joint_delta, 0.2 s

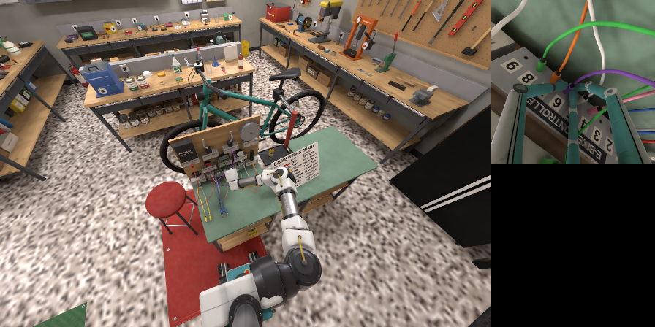R joints 80 22 -125 78 42 -46 -13, 746 -124 40, 57 -6 -82, -19 96 -21, 4, tips 0 -18 197, 4 1 200, -2 2 199. Torso joints 486. Base. Camera 9 -31 1165, 57 -17 -80, -30 -95 -1

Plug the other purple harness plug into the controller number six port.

R504493501489523503486505t500489500i501502500m497502500 B500500500
